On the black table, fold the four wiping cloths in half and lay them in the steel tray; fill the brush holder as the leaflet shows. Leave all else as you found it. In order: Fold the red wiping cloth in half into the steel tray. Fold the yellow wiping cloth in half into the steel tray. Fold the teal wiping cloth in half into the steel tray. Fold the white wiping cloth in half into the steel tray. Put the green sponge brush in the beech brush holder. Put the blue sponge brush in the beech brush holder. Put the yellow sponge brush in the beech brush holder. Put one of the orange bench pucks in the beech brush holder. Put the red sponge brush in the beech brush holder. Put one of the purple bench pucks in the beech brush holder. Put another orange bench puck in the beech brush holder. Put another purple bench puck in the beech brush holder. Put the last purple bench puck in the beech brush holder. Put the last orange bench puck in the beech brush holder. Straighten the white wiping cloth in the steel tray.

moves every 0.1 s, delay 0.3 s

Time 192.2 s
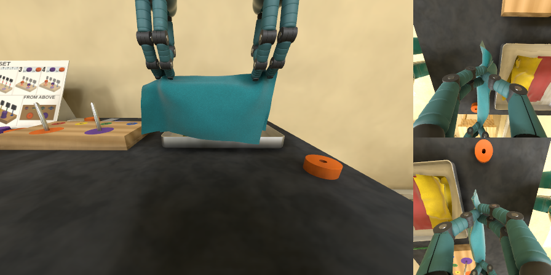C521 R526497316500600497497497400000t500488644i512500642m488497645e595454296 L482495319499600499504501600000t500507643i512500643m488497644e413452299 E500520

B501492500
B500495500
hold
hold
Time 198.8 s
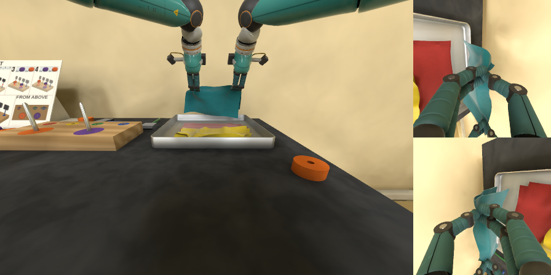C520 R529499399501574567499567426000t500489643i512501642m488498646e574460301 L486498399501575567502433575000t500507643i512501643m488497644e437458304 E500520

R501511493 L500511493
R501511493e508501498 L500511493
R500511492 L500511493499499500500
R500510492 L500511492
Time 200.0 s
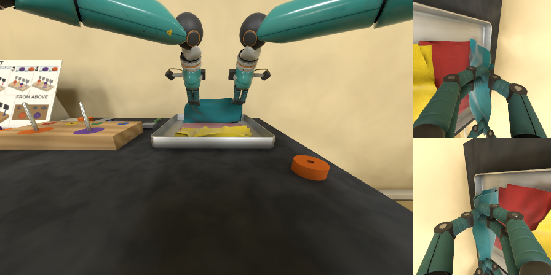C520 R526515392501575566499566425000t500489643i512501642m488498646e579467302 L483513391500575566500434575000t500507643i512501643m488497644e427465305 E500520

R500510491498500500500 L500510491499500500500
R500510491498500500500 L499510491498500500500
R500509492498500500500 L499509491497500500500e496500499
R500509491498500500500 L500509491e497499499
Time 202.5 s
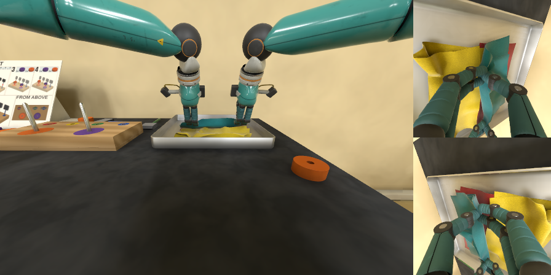C520 R528527370500588548498548412000t500489643i512501642m488498646e587469297 L485525370501588548501452588000t500507643i512501643m488497644e423467303 E500520

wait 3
Rt500517491i500495497m500487491 Lt500484491i500509495m500511494
Rt500507497i500504501m500500497 Lt500495497i500498500m500500499
Rt500495501i500515504m500516501 Lt500509501i500484503m500487502
Rt500490502i500518504m500521501 Lt500514502i500480503m500483502
Rt500487503i500517504m500522501 Lt500517503m500483502
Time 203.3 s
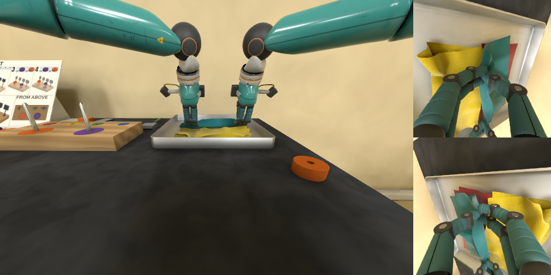C520 R528527370500588547498547412000t500489643i512502642m488499645e587469297 L485526370501588547502453588000t500507643i512500644m488497644e423467303 E500520

Rt500492502i500509502m500513501 Lt500509502m500491501
Rt500497501m500505501
hold
Rm500499500
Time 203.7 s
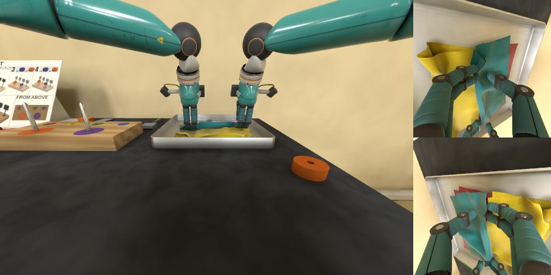C520 R528527370500588547498547412022t500480645i512518646m488518646e587469297 L485526370501588547502453588021t500520645i512482646m488481646e423467303 E500520

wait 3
R500499497 L501498497
R500496494499500500500 L501496494499500500500
R500493491498500499500 L500493492498500500500
R500491490497500499500t500496500i500504500m500504500 L500492490498500501500t500504500i500495500m500496500
R500489490497500500500t500493500i500508500m500507500 L499490491497499501500t500507500i500492500m500492500
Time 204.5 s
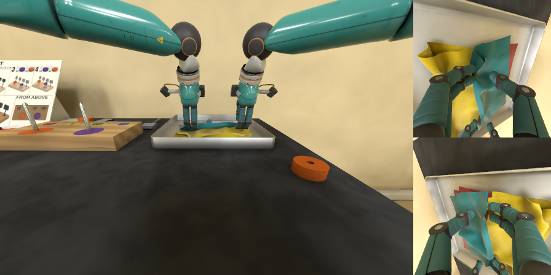C520 R528527369500588547498547412025t500478646i512520647m488520647e587469297 L485525369501588547502453588024t500522646i512480647m488480646e423467303 E500520

R500487492497499500500m500507500 L500487493497499500500t500507500
R500486494496500500500 L500485494497500500500
R500486495496500500500 L500485495497500500500
R500485496497500500500 L500485497497500500500
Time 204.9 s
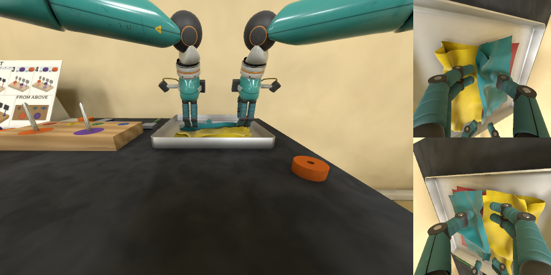C520 R528523365501590544498544410031t500476646i512523647m488523647e589467297 L485522365500590544502456590030t500524646i512477647m488477646e422465303 E500520

R500484497497500500500 L500485497496500500500
R500484497497500500500 L500485496496500500500
R500485497497500500500 L500485496497500500500
R500488497497500500500 L500488498498500500500
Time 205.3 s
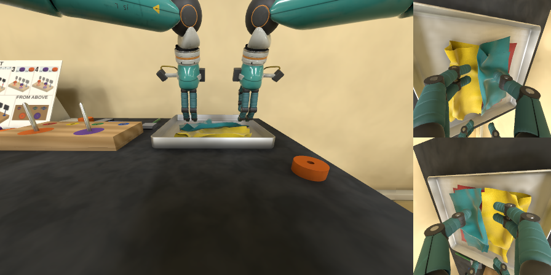C520 R528517363501592539499539408039t500472646i512528647m488528647e589463297 L485515363501592540501460592040t500529646i512472647m488472646e422461303 E500520

R500492497 L500491498498500500500
R500496499499500500500
hold
hold
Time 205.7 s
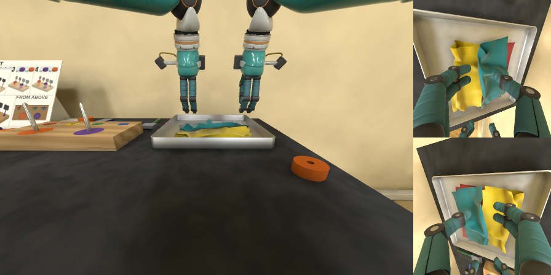C520 R528511361501594535499535406039t500472646i512528647m488528647e588460297 L485509361501594535502465594040t500529646i512472647m488472646e422458303 E500520

L500500500
Rt500505500i500495500m500496500 L500500501t500495500i500504500m500504500
R499502504501500500500t500513500i500488500m500488500 L500502505501500500500t500488500i500512500m500511500
R497504510502500500500i500488500m500488500 L500504509502500500500t500488500i500512500m500511500
R496506516503500500500t500504499i500497499m500497499 L499507515503500501500t500494500i500505500m500510500
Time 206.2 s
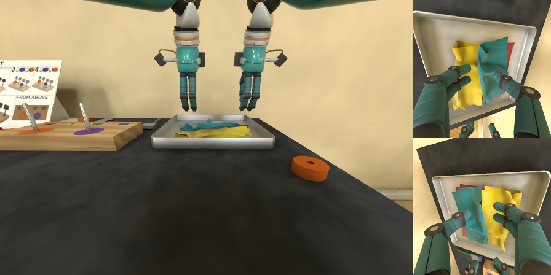C520 R528510361501594534499534406038t500472646i512527647m488527647e588459297 L485508361501594534502466594039t500528646i512473647m488472646e422457303 E500520

R495508520504500500500t500511496i500490497m500491497 L498508520504500501500t500496500i500505500m500505500
R494509522504500500500t500503499i500498499m500498499 L498509521504500500500t500497499i500502499m500501500
R494508522504500500500t500511496i500491498m500491498 L499509521504500500500t500492497i500507498m500503498
R494508522505500500500t500515493i500488496m500488496 L499509521504500500500t500497499i500502499m500502499
